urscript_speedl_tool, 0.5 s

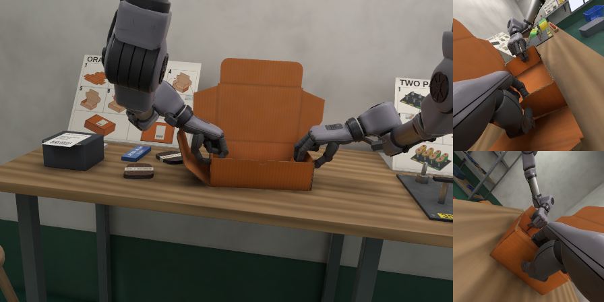R 231 323 971, -39 91 16, -92 -39 -4, 14, tips 15 37 122, 22 66 125, 5 66 125, -12 43 57, -28 40 52. L -15 336 971, 18 98 0, -96 17 -21, 0, tips 15 -37 108, 21 -50 109, 5 -45 63, -12 -43 56, -28 -39 50. Base. Camera 371, 2 29 96, 100 -6 0

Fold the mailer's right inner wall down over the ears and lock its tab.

speedl(in_tool([0.012, -0.009, 0.030, 0.34, -0.01, -0.06]), a=5) # right
rq_move(255) # right
set_thumb([0.000, 0.000, 0.000]) # right
set_index([0.000, 0.000, 0.000]) # right
set_middle([0.000, 0.000, 0.000]) # right
set_ring([0.000, 0.000, 0.000]) # right
set_little([0.000, 0.001, -0.002]) # right
speedl(in_tool([0.000, 0.000, 0.000, 0.00, 0.00, 0.00]), a=5) # left
rq_move(254) # left
set_thumb([0.000, 0.000, 0.000]) # left
set_index([0.000, 0.000, 0.000]) # left
set_middle([0.000, 0.000, 0.000]) # left
set_ring([0.000, 0.000, 0.000]) # left
set_little([0.000, 0.000, 0.000]) # left
set_base([0.000, 0.000, 0.000])
